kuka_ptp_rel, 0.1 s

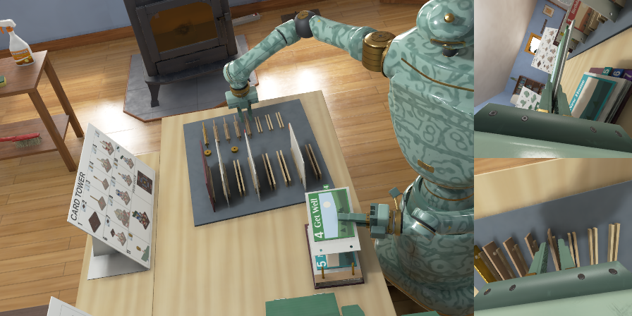R joints 104 94 -108 85 117 -89 -43, 366 -631 34, -1 -1 -100, -86 50 1, 21. L joints 15 4 -17 113 74 -48 64, 526 2 112, 61 -79 -1, -15 -10 -98, 6. Torso joints 249. Base. Camera 1203 674 1257, -37 -64 -67, -77 62 -16

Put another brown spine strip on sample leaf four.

R: GRIP(0.4)
L: GRIP(0.0)
